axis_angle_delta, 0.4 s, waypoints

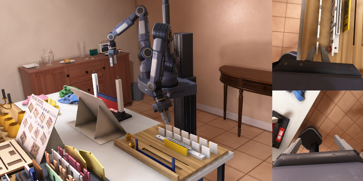R 269 -411 298, 0 0 -100, -52 -85 0, 110. L 216 463 91, -13 42 -90, 95 30 0, 20. Base. Camera 865 1778 737, -32 -90 -29, -93 35 -7

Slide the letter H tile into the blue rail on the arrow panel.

right position: 0.0 0.0 0.0; rotation: -0.50 -0.87 0.00 0.1
left position: 0.0 -0.3 -4.0; rotation: -0.06 -1.00 -0.01 0.6
base: 0.0 0.0 0.0
